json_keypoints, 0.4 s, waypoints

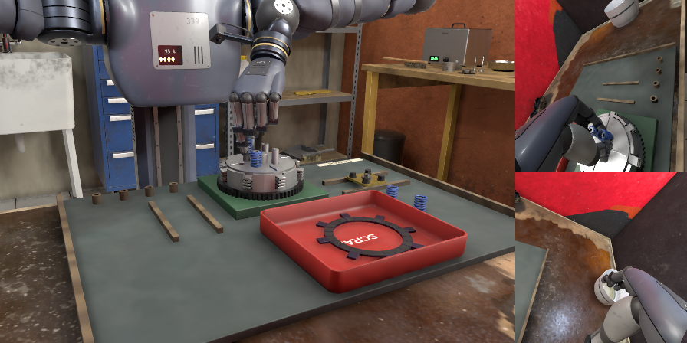R 461 -346 297, 0 0 -100, 92 -39 0, 96, tips 15 -12 123, 21 106 124, 4 106 125, -13 107 122, -28 104 102. L 434 24 91, 2 0 -100, -75 66 -1, 6, tips 15 -32 124, 16 -60 125, 6 -45 63, -10 -43 56, -22 -42 51. Camera 1061 -232 268, -87 38 -31, 40 92 2
{"right": {"points": [460.9, -345.6, 416.8, 407.6, -323.2, 296.7, 514.6, -367.9, 296.9], "thumb": [15.0, -12.0, 123.1], "index": [21.1, 105.6, 124.2], "middle": [4.0, 106.3, 125.3], "ring": [-12.5, 106.7, 121.6], "little": [-28.1, 104.4, 102.2]}, "left": {"points": [431.7, 24.1, 211.4, 424.0, 32.4, 91.2, 443.2, 15.4, 91.6], "thumb": [15.4, -32.0, 124.4], "index": [15.9, -59.9, 125.4], "middle": [6.4, -45.2, 63.0], "ring": [-10.4, -42.9, 55.6], "little": [-22.0, -41.7, 50.9]}}

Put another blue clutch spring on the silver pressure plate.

{"right": {"points": [461.0, -345.8, 416.7, 407.6, -323.4, 296.6, 514.6, -368.2, 296.8]}, "left": {"points": [432.1, 23.9, 202.1, 426.5, 30.3, 82.0, 441.5, 17.0, 82.3], "thumb": [16.3, -36.0, 123.4], "index": [16.9, -55.9, 124.4], "middle": [6.4, -45.2, 62.9], "ring": [-10.2, -42.4, 55.8], "little": [-21.4, -41.0, 51.1]}}
